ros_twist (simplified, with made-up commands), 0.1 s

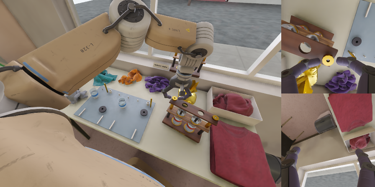R 460 -432 370, 40 -10 -91, 26 97 0, 126, tips 0 -74 146, 0 74 147. L 471 107 200, 0 0 -100, -45 89 0, 32, tips 0 25 130, 0 -24 130. Base. Head 36 48. Camera 92 44 626, 54 39 -74, 59 -81 0

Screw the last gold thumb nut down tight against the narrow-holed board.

right_twist: {linear: {x: 0.000, y: 0.000, z: 0.000}, angular: {x: 0.00, y: 0.00, z: 0.00}}
right_gripper: {position: 0.126}
right_thumb: {thumb_x: 0.000, thumb_y: 0.000, thumb_z: 0.000}
right_index: {index_x: 0.000, index_y: 0.000, index_z: 0.000}
left_twist: {linear: {x: -0.006, y: -0.002, z: 0.004}, angular: {x: 0.02, y: 0.01, z: 1.96}}
left_gripper: {position: 0.026}
left_thumb: {thumb_x: 0.000, thumb_y: -0.061, thumb_z: 0.005}
left_index: {index_x: 0.000, index_y: 0.049, index_z: -0.005}
cmd_vel: {linear: {x: 0.000, y: 0.000}, angular: {z: 0.00}}
head: {pan: 0.00, tilt: 0.00}
